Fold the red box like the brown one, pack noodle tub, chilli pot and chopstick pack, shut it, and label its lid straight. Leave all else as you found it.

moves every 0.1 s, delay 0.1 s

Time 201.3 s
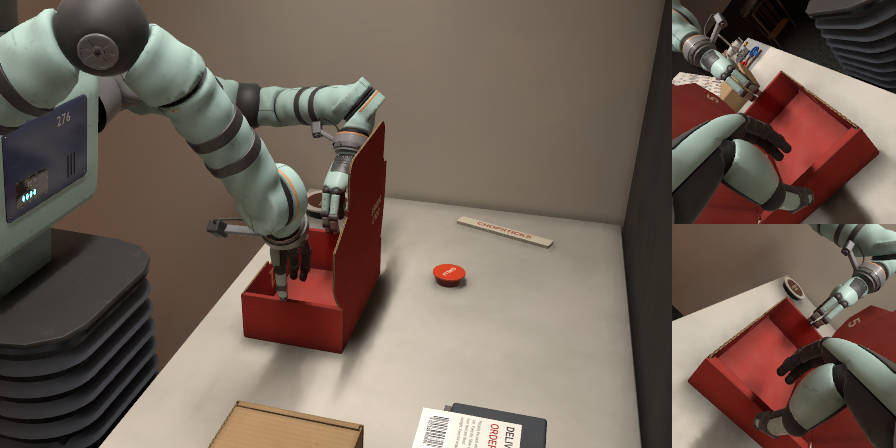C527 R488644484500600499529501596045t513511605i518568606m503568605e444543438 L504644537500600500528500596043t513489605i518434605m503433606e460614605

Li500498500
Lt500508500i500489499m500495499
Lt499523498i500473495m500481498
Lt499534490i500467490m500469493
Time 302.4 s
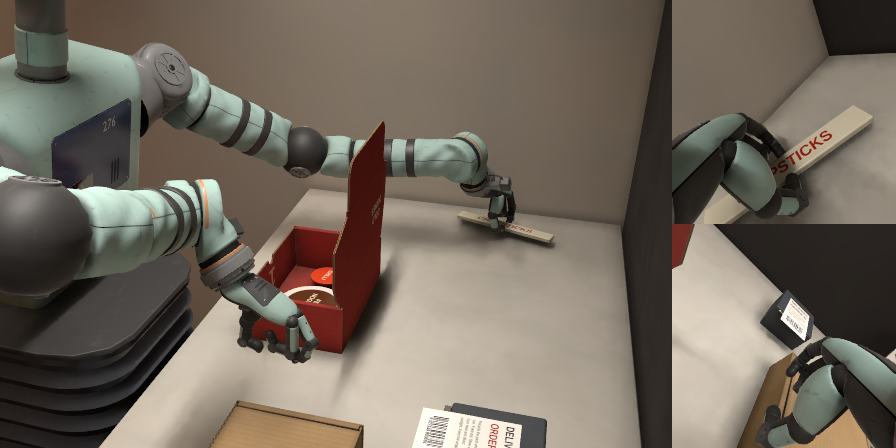C527 R486639431500600500590500456024t513514591i514564591m505536562e444569375 L586665574522597485442500418012t514479591i514445592m505463553e488626573

L499477500
L499488500
hold
L498498499
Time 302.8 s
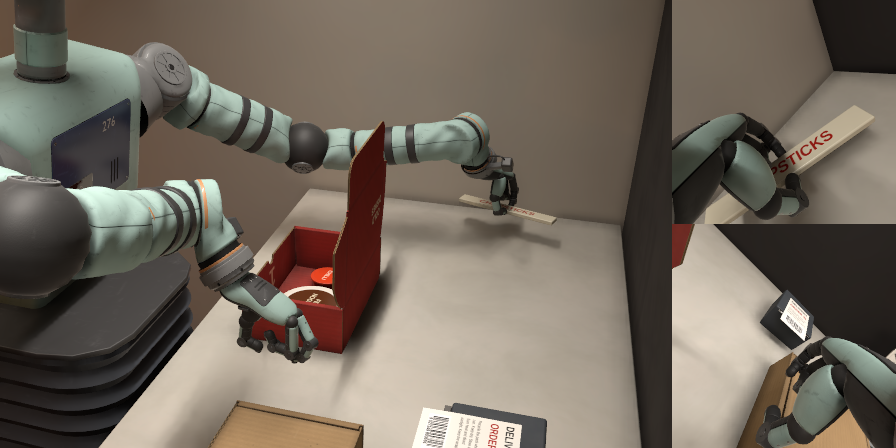C527 R486639431500600500590500456024t513514591i514564591m505536562e444569375 L586658574522597485442501418012t515479591i515445592m505463555e489624574

L498498499
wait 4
Le501497502
hold
L498498500
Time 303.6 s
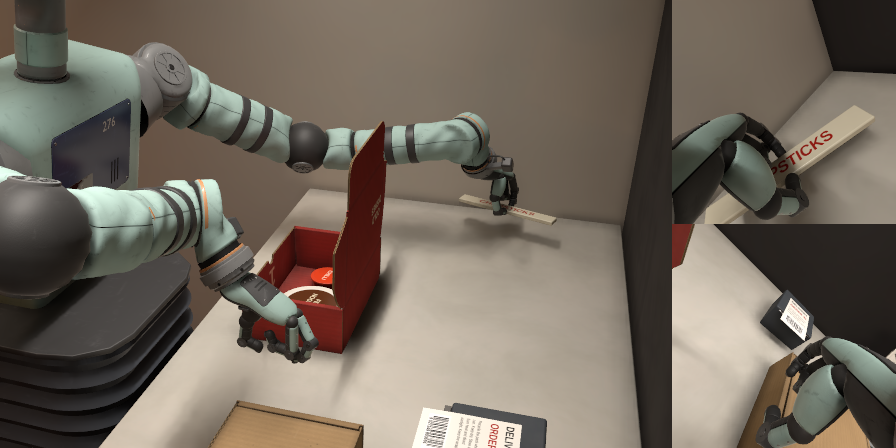C527 R486639431500600500590500456024t513514591i514564591m505536562e444569375 L586658574522597485443501418012t515479591i515445592m505463555e489624575

hold
hold
B499500500
B491501500
B477503500
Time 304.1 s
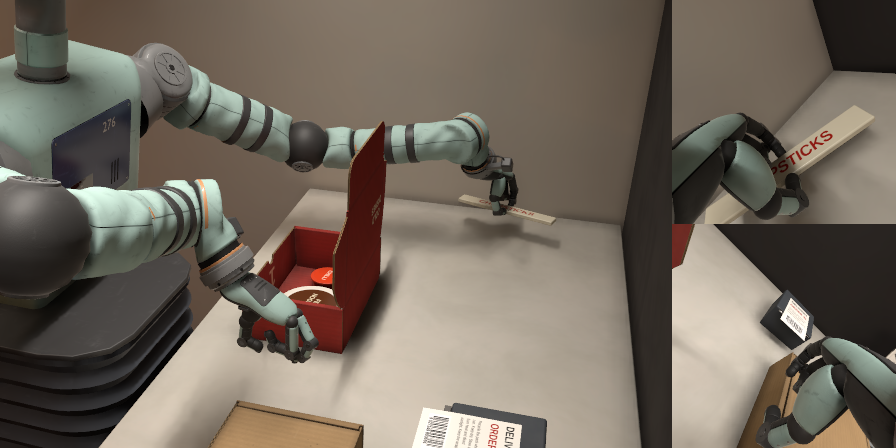C527 R485639431499600500590501456024t513514591i514564591m505536562e442569376 L585658574521597486443500418012t515479591i515445592m505463555e487624575

L495495501 B463505500
B452506500
B448506501
B451506501
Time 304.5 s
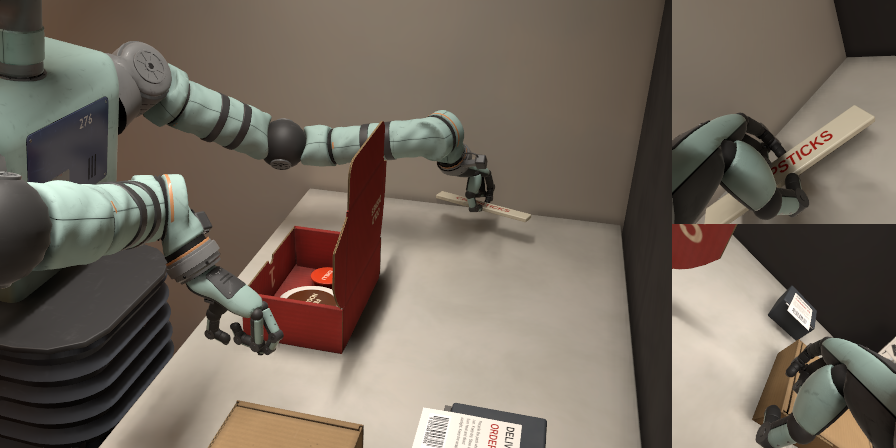C527 R469639439500600500590500456024t513514591i514564591m505536562e424568384 L569657581522597485443501418012t515479591i515445592m505463555e469624584

B460505500
B473503500
hold
hold
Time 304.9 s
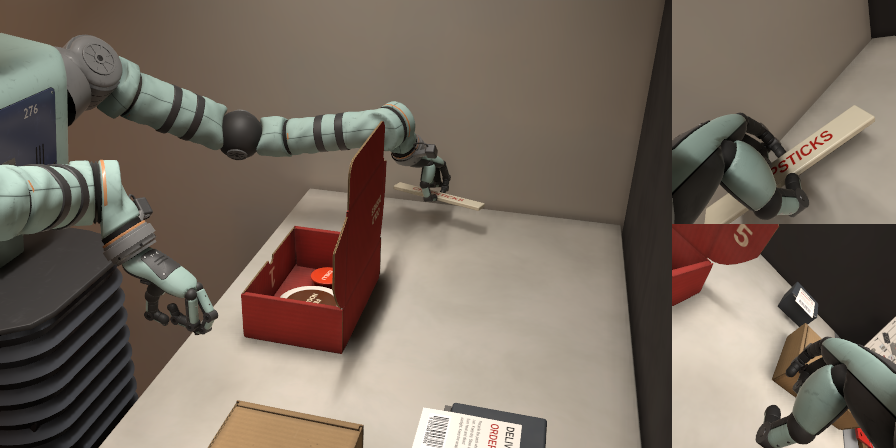C527 R454638446500600500590500456024t513514591i514564591m505536562e413569389 L554657588522596485443500418012t515479591i515445592m505463555e458624588

hold
hold
hold
hold
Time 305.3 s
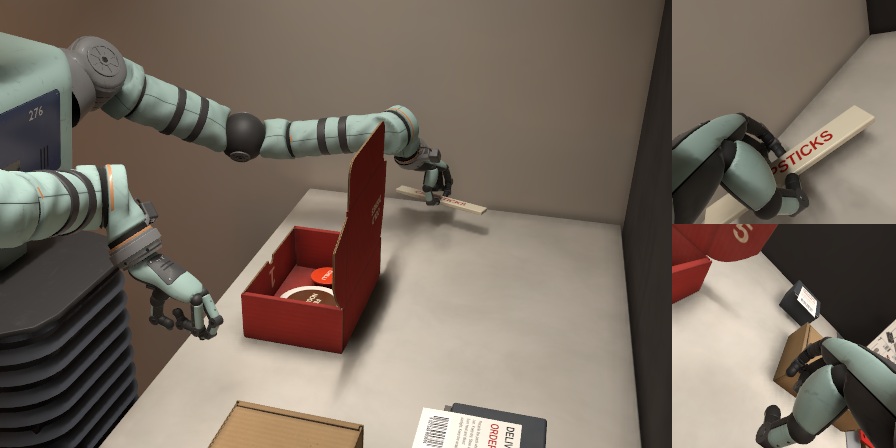C527 R456639445500600500590500456024t513514591i514564591m505536562e413569388 L555658587521597486443500418012t515479591i515445592m505463555e458624588

hold
hold
hold
hold
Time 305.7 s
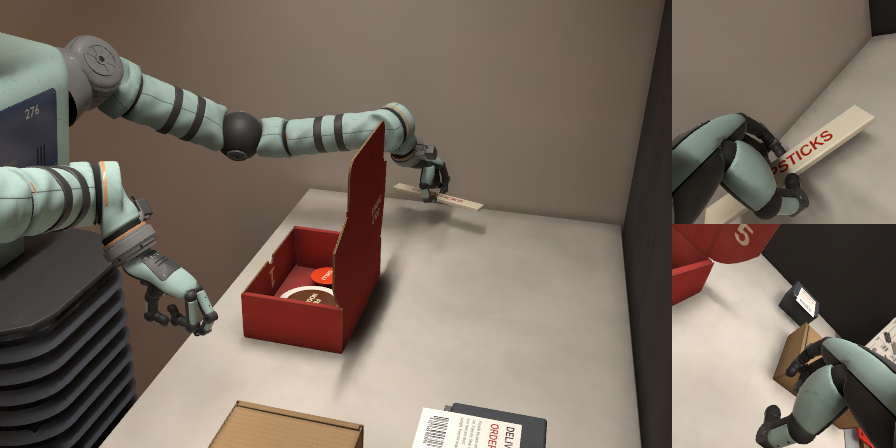C527 R456639445500600500590500456024t513514591i514564591m505536562e413569388 L555658587522597485443500418012t515479591i515445592m505463555e458624588

L473490493500504500500
L449483485500508500500
L442481482500509500500t499498499i500505498
L445482480500510500500i501506497e468519517
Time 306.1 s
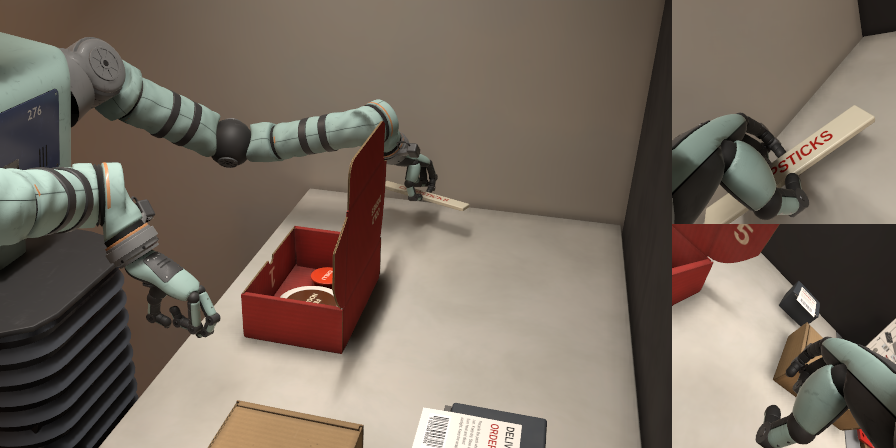C527 R455639445500600500590500456024t513514591i514564591m505536562e413569388 L541653583521596484437501423012t514479591i515445592m505463555e446633596

L450484477500510501500t500497499i501507497m500500499e473515512
L453486475500509501500t500496498m500500498e478514506
L456487474499509501500t500495498i501508497
L459487473499510501500
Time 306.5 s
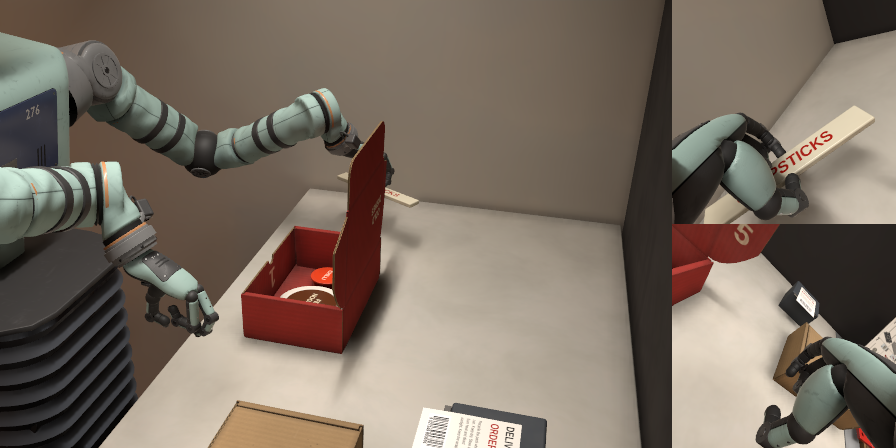C527 R455639445500600500590500456024t513514591i514564591m505536562e413569388 L519647574519596482426502433012t514479591i514445592m505463554e435640601

L462488472500510501500
L465489472500510501500m500499499
L470490472500509501500
L474492471500509501500
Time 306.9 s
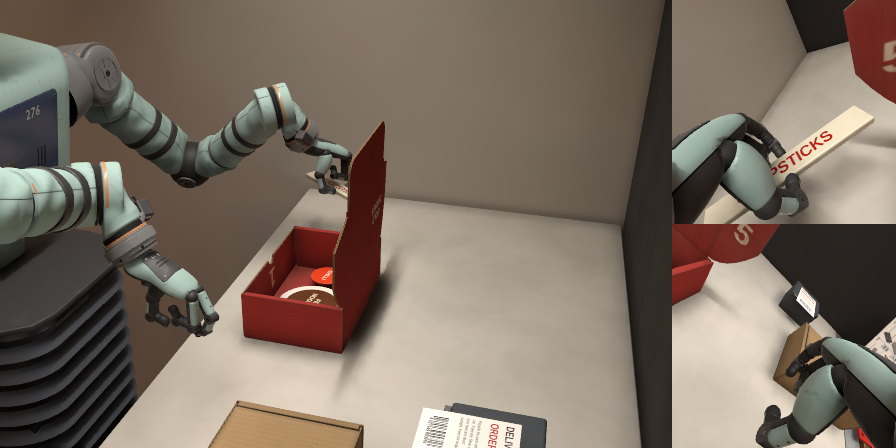C527 R455639445500600500590500456024t513514591i514564591m505536562e413569388 L503643562516596479417502444012t514479591i514445592m505462553e430644598

L478493470499510501500e503503491
L481493470499510501500
L485494471500510501500
L490496471500510501500t500496498i501507497
